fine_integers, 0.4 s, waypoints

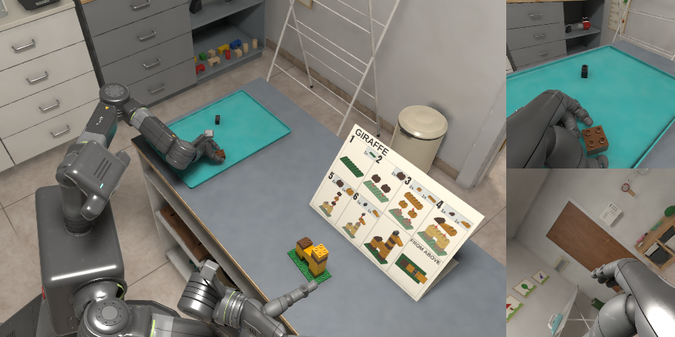R 450 -445 424, 99 -11 6, -12 -99 11, 96, tips 15 -12 123, 21 106 124, 4 106 125, -13 107 122, -28 104 102. L 499 346 23, 63 -5 -77, -8 -100 0, 29, tips 15 -17 124, 15 -77 126, 7 -44 74, -10 -40 66, -21 -40 59. Base. Camera 220 -716 1174, 24 62 -75, 94 -35 0
45038,-44470,42426,20507,-35,21688,9600,1495,-1206,12306,2111,10566,12424,395,10634,12532,-1255,10670,12162,-2814,10437,10222,49902,34592,2336,29328,-1117,10450,2884,1535,-1665,12391,1494,-7718,12553,662,-4380,7408,-1032,-4043,6580,-2113,-3950,5918,0,0,0

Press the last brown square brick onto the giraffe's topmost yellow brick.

45052,-44480,42417,20521,-44,21681,9600,1492,-1200,12307,2113,10562,12425,393,10631,12533,-1256,10666,12164,-2814,10435,10224,49919,34583,2370,29326,-1124,10442,1122,1536,-2859,12417,1494,-6518,12553,664,-4375,7355,-1039,-4040,6580,-2146,-3952,5857,-11,18,-2
